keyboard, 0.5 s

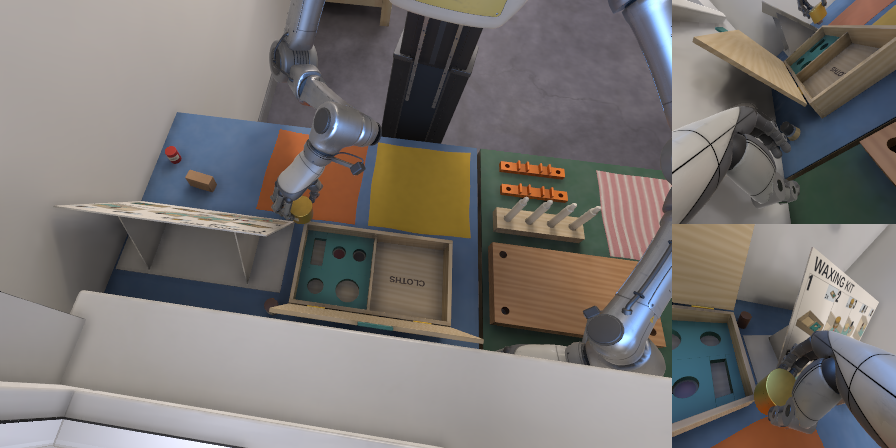R -78 805 415, 0 100 0, -83 0 -56, 48, tips 14 20 134, 25 84 135, 6 84 136, -11 77 131. L 357 849 64, -8 99 -10, 100 8 -3, 42, tips 14 -22 134, 25 -79 136, 6 -80 135, -11 -81 131. Base. Camera 926, 0 91 42, 100 -1 0

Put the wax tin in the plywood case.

R> d77 s83 e6 x15
